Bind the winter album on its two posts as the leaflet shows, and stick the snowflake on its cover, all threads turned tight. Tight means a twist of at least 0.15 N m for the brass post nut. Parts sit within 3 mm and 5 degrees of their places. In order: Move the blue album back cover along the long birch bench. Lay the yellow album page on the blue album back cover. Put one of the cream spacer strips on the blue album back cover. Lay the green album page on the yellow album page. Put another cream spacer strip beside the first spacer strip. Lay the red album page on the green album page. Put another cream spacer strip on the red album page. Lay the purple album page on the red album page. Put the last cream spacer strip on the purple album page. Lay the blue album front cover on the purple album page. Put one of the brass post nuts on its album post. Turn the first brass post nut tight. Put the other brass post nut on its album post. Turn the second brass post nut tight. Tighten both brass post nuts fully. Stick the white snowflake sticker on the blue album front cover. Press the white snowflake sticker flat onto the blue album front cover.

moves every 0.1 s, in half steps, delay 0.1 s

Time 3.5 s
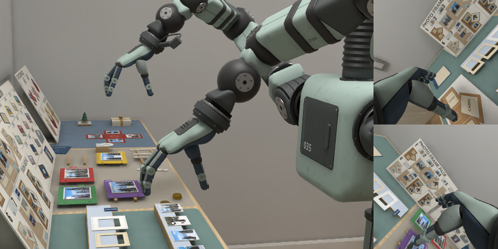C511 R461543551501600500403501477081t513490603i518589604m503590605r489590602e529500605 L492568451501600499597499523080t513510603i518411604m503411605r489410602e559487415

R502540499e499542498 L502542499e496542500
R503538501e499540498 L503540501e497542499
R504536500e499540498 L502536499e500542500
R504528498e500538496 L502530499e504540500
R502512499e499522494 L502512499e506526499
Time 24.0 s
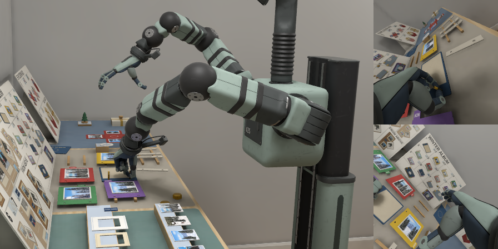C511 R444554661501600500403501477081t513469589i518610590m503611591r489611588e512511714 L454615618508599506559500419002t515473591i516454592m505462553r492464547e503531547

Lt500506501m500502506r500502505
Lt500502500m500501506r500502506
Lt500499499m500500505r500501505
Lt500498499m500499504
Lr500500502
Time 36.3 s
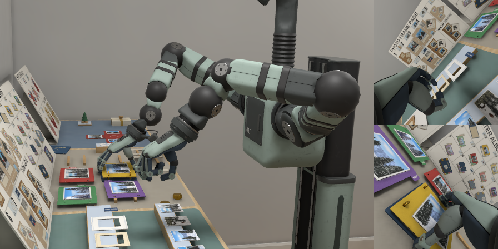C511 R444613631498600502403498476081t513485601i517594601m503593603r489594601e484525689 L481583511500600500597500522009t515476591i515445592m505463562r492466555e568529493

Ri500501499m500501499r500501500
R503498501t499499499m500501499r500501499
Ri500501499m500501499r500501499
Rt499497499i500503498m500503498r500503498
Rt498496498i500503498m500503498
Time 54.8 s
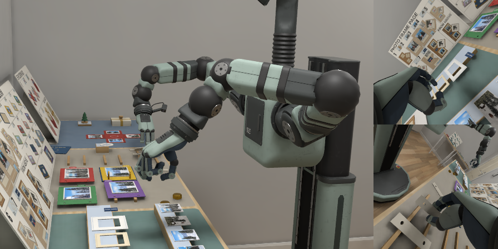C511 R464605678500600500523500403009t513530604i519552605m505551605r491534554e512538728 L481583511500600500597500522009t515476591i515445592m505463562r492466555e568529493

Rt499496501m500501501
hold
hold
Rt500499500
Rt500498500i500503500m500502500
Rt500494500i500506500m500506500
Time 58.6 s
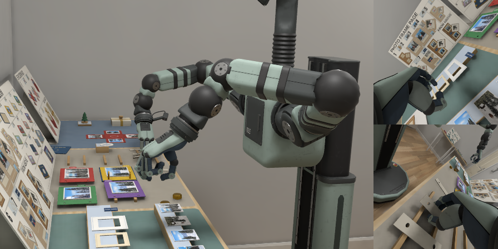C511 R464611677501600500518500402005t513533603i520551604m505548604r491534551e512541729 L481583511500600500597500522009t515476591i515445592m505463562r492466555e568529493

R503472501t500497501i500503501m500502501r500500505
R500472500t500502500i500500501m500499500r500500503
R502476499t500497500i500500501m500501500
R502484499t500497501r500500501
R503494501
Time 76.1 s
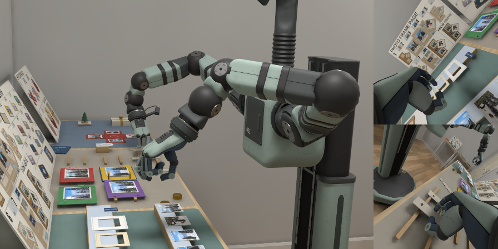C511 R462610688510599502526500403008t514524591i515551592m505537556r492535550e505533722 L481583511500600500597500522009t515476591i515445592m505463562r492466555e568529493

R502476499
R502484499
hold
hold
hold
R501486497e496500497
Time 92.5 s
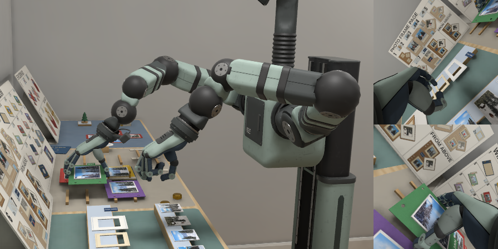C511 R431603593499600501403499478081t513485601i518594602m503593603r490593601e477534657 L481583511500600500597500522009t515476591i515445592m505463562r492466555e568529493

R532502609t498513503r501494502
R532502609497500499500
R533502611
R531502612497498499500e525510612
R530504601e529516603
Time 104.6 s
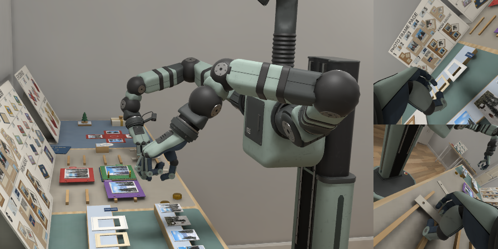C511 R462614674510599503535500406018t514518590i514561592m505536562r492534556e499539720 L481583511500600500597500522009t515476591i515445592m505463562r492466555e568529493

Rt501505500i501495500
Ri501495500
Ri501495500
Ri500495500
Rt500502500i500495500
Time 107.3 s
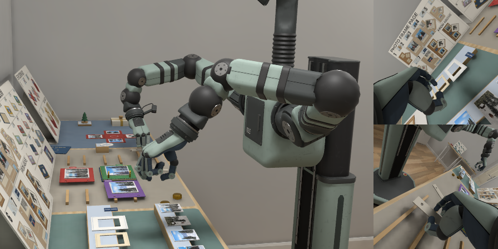C511 R462606674510599504535500406008t515524591i515552592m505537556r491535550e500536719 L481583511500600500597500522009t515476591i515445592m505463562r492466555e568529493

hold
hold
R501488497
R497476490
R489478468
R480488445501502497500
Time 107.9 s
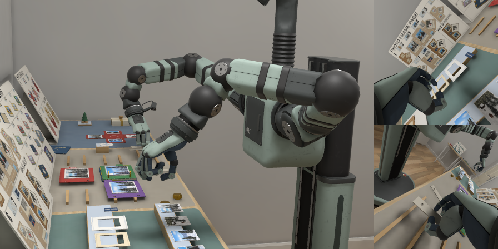C511 R461603671510599504535500406008t515524591i515552592m505537556r491535550e499535718 L481583511500600500597500522009t515476591i515445592m505463562r492466555e568529493

R474494422501504497500
R468496409501506497500
R468498405501506497500e451508444
R467500403501506497500
R467500403499504498500
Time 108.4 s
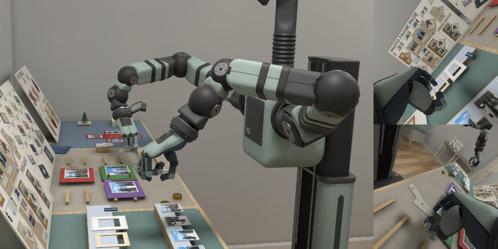C511 R452603648514599505530501405008t515524591i515552592m505537556r491535550e488535704 L481583511500600500597500522009t515476591i515445592m505463562r492466555e568529493

R465498404499504498500
R467498403499506498500
R468498405501506497500
R468498405501504497500
R467498407499504498500
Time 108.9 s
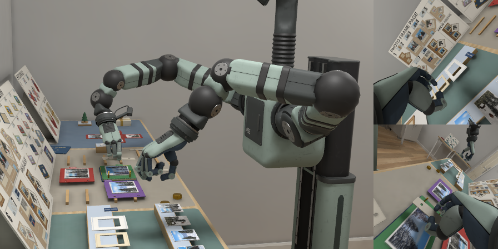C511 R443603622517598505527501404008t515524591i515552592m505537556r491535550e478536682 L481583511500600500597500522009t515476591i515445592m505463562r492466555e568529493

R469500417499504498500
R476504432499504498500
R486512458
R496518482500502500500
R499512498
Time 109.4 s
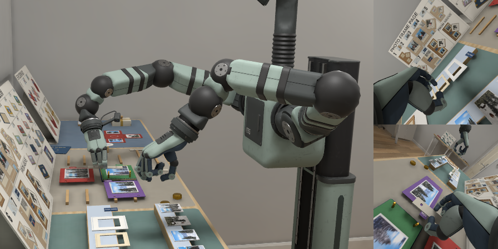C511 R438605607519598505524500403008t515524591i515552592m505537556r491535550e475539666 L481583510500600500597500522009t515476591i515445592m505463562r492466555e568529493

hold
R502500504
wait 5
R504500503
hold
hold
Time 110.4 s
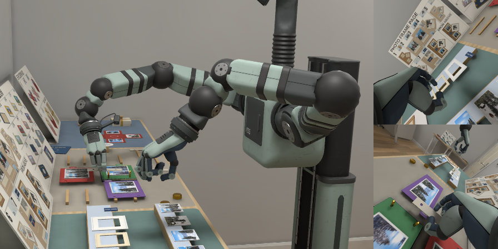C511 R438606607519598505524500403008t515524591i515552592m505537556r491535550e475540666 L481583510500600500597500522009t515476591i515445592m505463562r492466555e568529493

R502498504
R507498505
R517500512499500498500
R525500519
R532500525501502497500e502504537
R534500524501502497500e502508537
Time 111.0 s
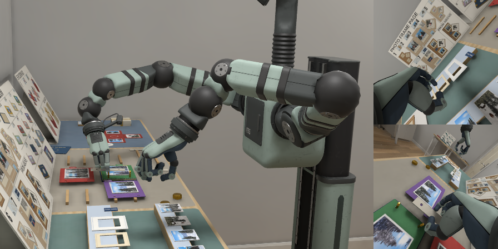C511 R441606610520598505524500403008t515524591i515552592m505537556r491535550e475539672 L481583510500600500597500522009t515476591i515445592m505463562r492466555e568529493

R530500521500500496500
R521500516
hold
hold
hold
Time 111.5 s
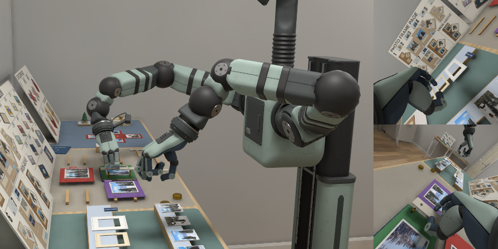C511 R446606613522597505523500403008t515524591i515552592m505537556r491535550e476540678 L481583511500600500597500522009t515476591i515445592m505463562r492466555e568529493

hold
R504500509502500499500
R507500514501500497500
R507504514
R506508513
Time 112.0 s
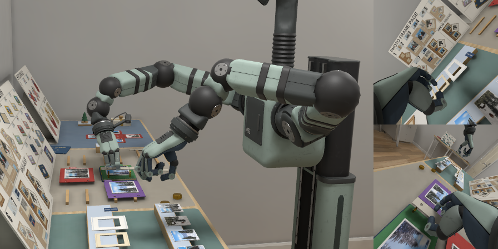C511 R447606615523597506523500403008t515524591i515552592m505537556r491535550e476540679 L481583511500600500597500522009t515476591i515445592m505463562r492466555e568529493

R503510507
R502510504
R501512502
R503512501
hold
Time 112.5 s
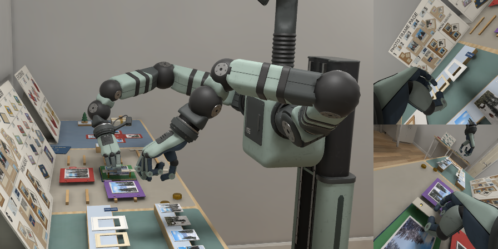C511 R447609616523597506523500403008t515524591i515552592m505537556r491535550e476542680 L481583511500600500597500522009t515476591i515445592m505463562r492466555e568529493

hold
hold
R501506502
R501512502i501497499
Rt500501500i500499500
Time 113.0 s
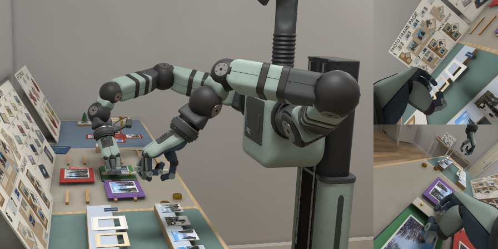C511 R447611616523597506523500403008t515524591i515552592m505537556r491535550e475543679 L481583511500600500597500522009t515476591i515445592m505463562r492466555e568529493

Rt500499500i500501500
hold
Rt500498500i500502500
Rt499496500i499505500m500500503r500499502
Rt499494500i499508499m500499504r500499504
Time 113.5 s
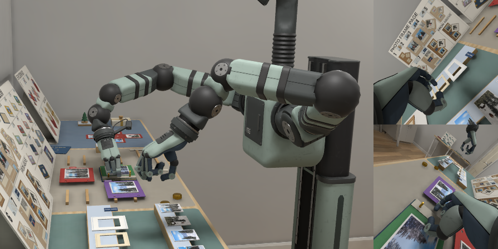C511 R447612616523597506523500403012t514522591i515554592m505537557r491535550e475543679 L481583511500600500597500522009t515476591i515445592m505463562r492466555e568529493

Rt499496500i499506499m500500504r500499504
Rt500499500m500500503r500499503
Rm500500502r500500502
hold
Rm500500501
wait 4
R503498501
R503488501
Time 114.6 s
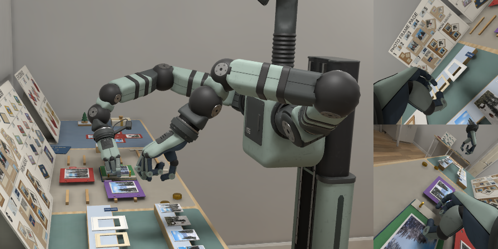C511 R447612616523597506523500403018t514518591i514560591m505537562r491534555e475543679 L481583511500600500597500522009t515476591i515445592m505463562r492466555e568529493

R503472501
R504454503
R504446503
R501450502
R503464501
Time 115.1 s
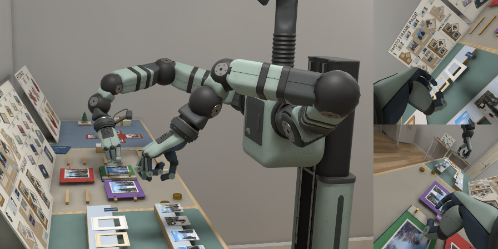C511 R447601616523597506523500403018t514518591i514560591m505537562r491534555e477537680 L481583511500600500597500522009t515476591i515445592m505463562r492466555e568529493

R503480501
hold
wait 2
Rt500499501i500502501m500500501
R501500502t500491508i499514505m500503509r500500505
Rt500475511i501532505m498523530r499507525
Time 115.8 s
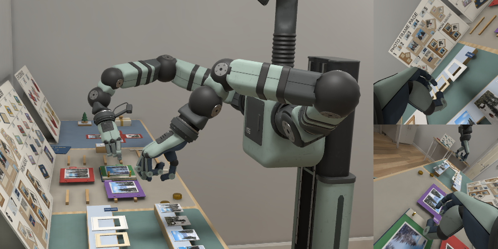C511 R447599616523597506523500403022t514516593i513564594m505537565r491534556e477535680 L481583511500600500597500522009t515476591i515445592m505463562r492466555e568529493

Rt500462504i503541499m498555532r498540541
Rt498461491i505534493m499567517r498564531
Ri504519492m500549500r499564509
Rt499487491m501523494
Rm500510496r501515494
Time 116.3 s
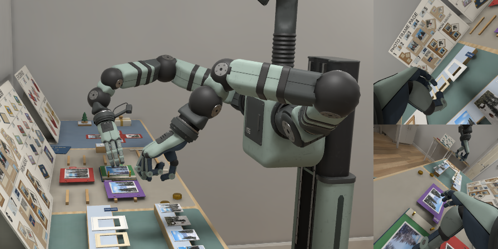C511 R447599616523597506523500403081t512471592i518609590m503605593r489602593e477535680 L481583511500600500597500522009t515476591i515445592m505463562r492466555e568529493

Rt501497497i500501500r500509494
R501498502500502500500t500505504i500497503m500498503r500498503
R497498504500506500500t500509507i500493506m500492506r500497503
R493500503499514503500t500511508i500490508m500489508
R488500503499522503500t500507505i500495504m500495504r500495503
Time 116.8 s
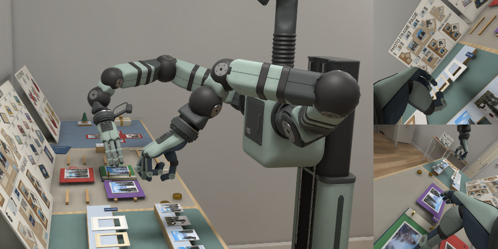C511 R446599616523597505519500402081t512477596i518604595m503603597r490604593e477536681 L481583510500600500597500522009t515476591i515445592m505463562r492466555e568529493

R483498506500528504500i500495504m500496503r500495503
R478498506498532505500t500497498i500497502r500496503
R478498506499536507500t500498499e504524531
R478500506501536506500t500501500e504520527
R476498505501536506500t500501500i500497501m500499500
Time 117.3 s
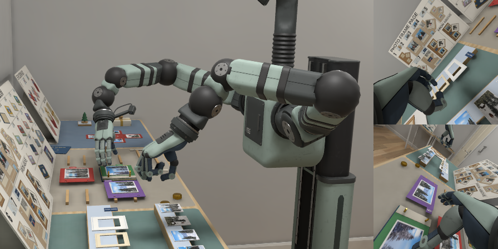C511 R440599617519598499489501401081t513479598i518599599m503599600r490599597e479540689 L481583511500600500597500522009t515476591i515445592m505463562r492466555e568529493

R476498505499536507500i500499500m500499500
R478498504501538506500t501500500m500501500
R478498504501538506500i500501500m500501500
R477500502501536506500i500501500
R478500504503536505500
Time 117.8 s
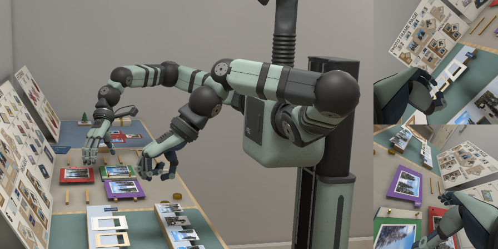C511 R433599617511599494454500411081t514480598i518598599m503599600r490599597e480541694 L481583511500600500597500522009t515476591i515445592m505463562r492466555e568529493

R478498504503536507500
R478498504503536507500t499500500
R477498502503536505500
R477498502504536505500e493504486
R477498502504538505500
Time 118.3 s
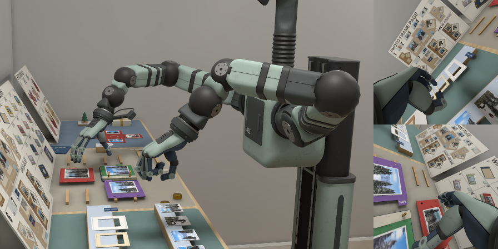C511 R427599618505600495430500429081t513480598i518598599m503599600r490599597e480541693 L481583511500600500597500522009t515476591i515445592m505463562r492466555e568529493

R478500504504538505500
R478500504504536505500
R477498502506536504500
R477498502506536504500
R477498502506536504500
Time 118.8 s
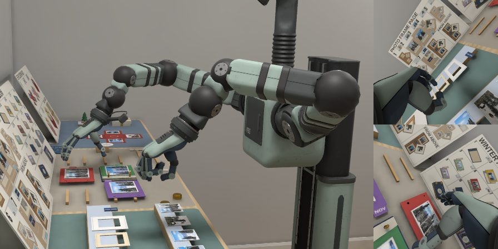C511 R420599618501600498410500456081t513480598i518598599m503599600r490599597e478539686 L481583511500600500597500522009t515476591i515445592m505463562r492466555e568529493

R478500504506534504500
R481502502505532502500
R486510502503522501500
R492520502503512501500
R499522503
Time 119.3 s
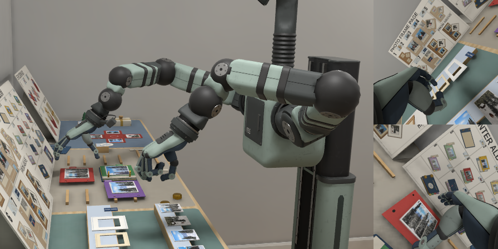C511 R415601618499600502402500478081t513480598i518598599m503599600r490599597e476539677 L481583510500600500597500522009t515476591i515445592m505463562r492466555e568529493

hold
R504502503
hold
hold
R500512500
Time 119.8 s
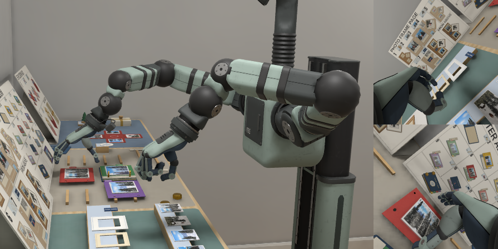C511 R415603619499600503402500478081t513480598i518598599m503599600r490599597e476539677 L481583511500600500597500522009t515476591i515445592m505463562r492466555e568529493

R502528499499500503500
R502540499
R503542501e496528502
R502536499e494530496
R503528501e497522499
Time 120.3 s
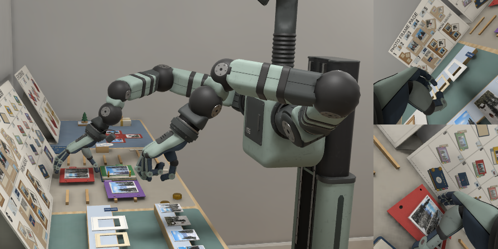C511 R415612618498600503402499478081t513480598i518598599m503599600r490599597e475545677 L481583511500600500597500522009t515476591i515445592m505463562r492466555e568529493

R503516501
hold
hold
Rt500503502i500496502m500496502r500497502
Rt500504503i500495503m500494503r500495503
Ri500495503
